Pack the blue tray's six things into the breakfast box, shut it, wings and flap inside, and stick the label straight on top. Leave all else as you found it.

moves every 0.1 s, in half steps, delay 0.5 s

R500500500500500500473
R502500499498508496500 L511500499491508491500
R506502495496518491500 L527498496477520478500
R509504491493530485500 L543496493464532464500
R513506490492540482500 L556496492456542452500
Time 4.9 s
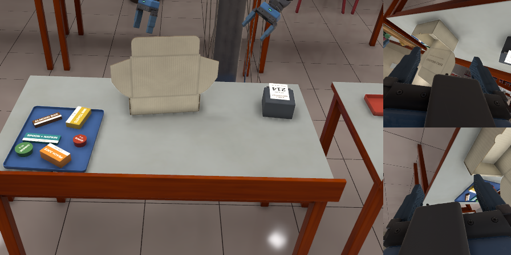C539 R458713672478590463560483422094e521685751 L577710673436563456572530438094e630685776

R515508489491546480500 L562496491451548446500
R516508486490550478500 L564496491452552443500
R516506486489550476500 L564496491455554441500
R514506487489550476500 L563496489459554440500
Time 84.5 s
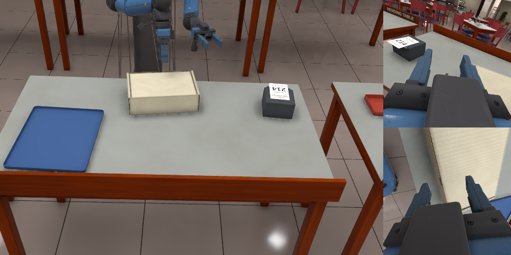C539 R483728636506594467516466407066e427697711 L535714648542499409409494458054e512695779

hold
B499502496
B496506487
B493510480
L503500503 B494508484
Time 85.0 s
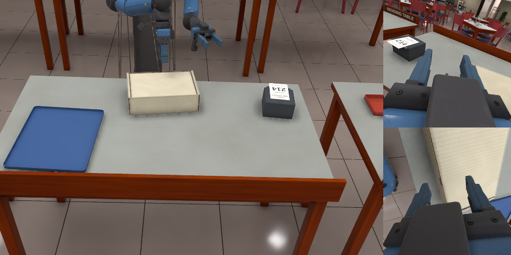C539 R483728636506594467516466407066e427697711 L535714648542499409409494458054e512695779

hold
hold
hold
hold
hold
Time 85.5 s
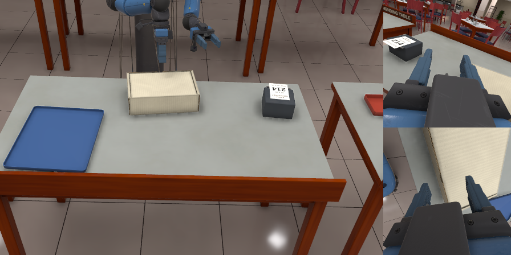C539 R481728637505594466512466407066e428697714 L533714647538500408408495462054e516695779

hold
hold
R501504502 L501504502
R499518498e500518500 L499518498e500518500
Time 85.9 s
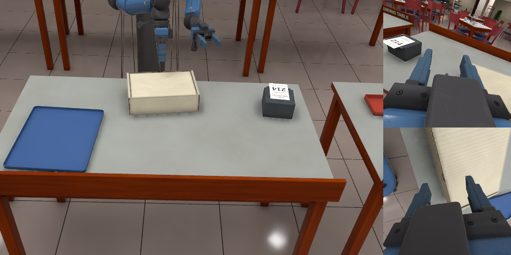C539 R481728637504594466512466407066e428697714 L533714647538500407407495462054e516695779

R497532499e500534500 L499530498e500534500
R497534499e500538500 L499534498e501538502
R500524500e502528499 L500526500e500528500
R503512501e502514499 L501512502e500514500
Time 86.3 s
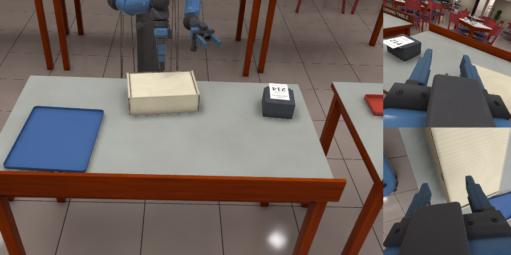C539 R481728637504594466512466407066e428697714 L533714647538499407408494462054e516695779

hold
hold
hold
hold
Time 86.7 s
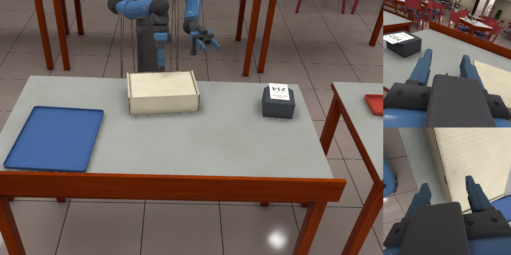C539 R480735637504594466512466407066e428704714 L533721647538500407408495462054e516702779

R495498489504500498460 L527506496509490491500
R491496480505498496460 L556512492522480481500
R489496472506498493460 L576516489533472476500
R489496466509498491460 L590520490538470474500
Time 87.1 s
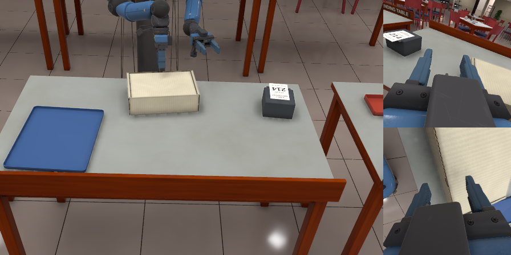C539 R481735637504594466512466407066e428704714 L533721647538499407408494462054e516703779

R486496460509498491460 L594522490546472475500
R483496459509498491468 L595522492549476477500
R484494461511498491500 L590520494551484481500
R485494463510496489500 L585518494553492487500
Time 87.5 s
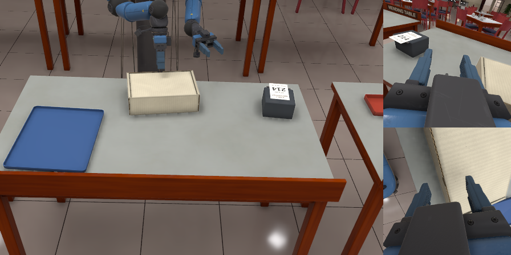C539 R479735634507595469512468406053e428703711 L541723646547505412412508453054e513705775

R487494462508496490500 L583518493552498489500
R487494462509496491500 L578518493551506492500
R486494465509496491500 L575520492551514492500
R488496468509496491500 L571518492548526494500
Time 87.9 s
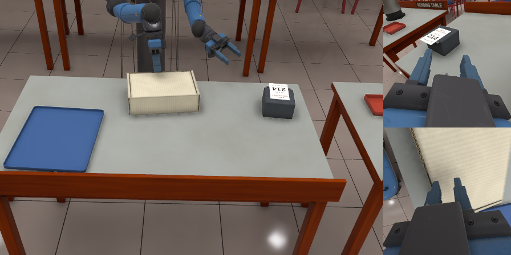C539 R476734625514596476511475404015e428700703 L562728644565522428426541446054e509708763

R488496470509498491500 L566516490544536495500
R490494474507498492500 L560514488541542492500
R492496477508498494500 L553514487535548490500
R493496479508498494500 L547512487528554489500
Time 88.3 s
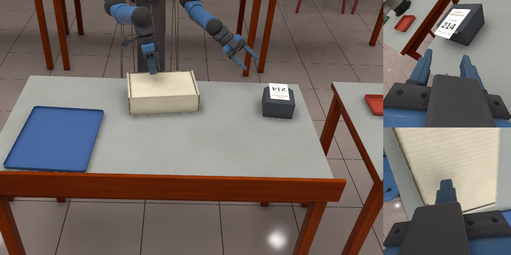C539 R473733617522596484513481403000e427696695 L580732642567543440430564468054e510710749

R493496481506498495500 L542510485520562486500
R493498485505498496500 L535508484512568483500
R495496489505498496500 L527506483504570480500
L518504481494568478500
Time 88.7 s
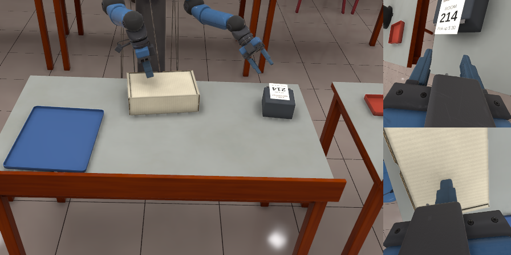C539 R471732611528596491514487402000e426692688 L595736639553559440431572510054e518710737

L511502482487564477500
L503498483480558476500
L500496485479550479500
L498498490484536485500
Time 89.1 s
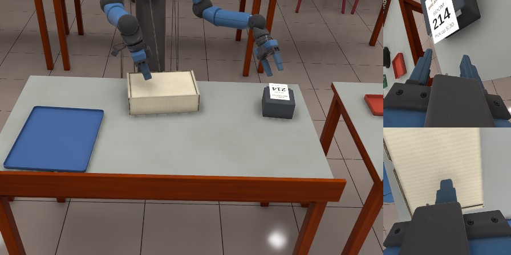C539 R469732607532595497515491401000e425688683 L604738636528564428454575548054e529708730

L499498494489520490500
hold
L498498501499502498500
hold
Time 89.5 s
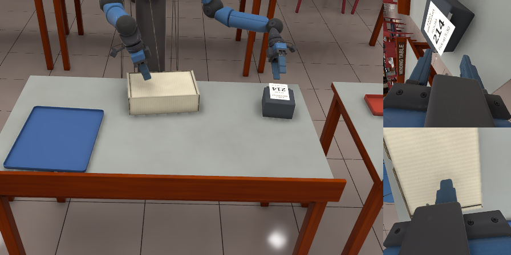C539 R469732606532595497515492401000e425688683 L606739632501552415492585552054e540705725

hold
R500500500
hold
R499500498 L499502498
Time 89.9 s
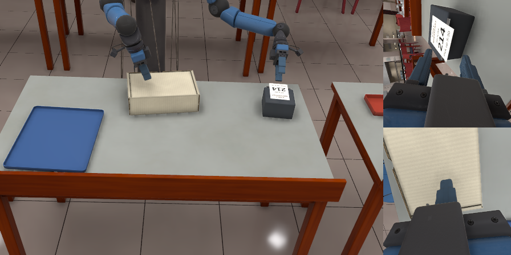C539 R469732606532595497515492401000e425688683 L606738631492547412504588546054e543704724

hold
hold
hold
L493502485
L486504469
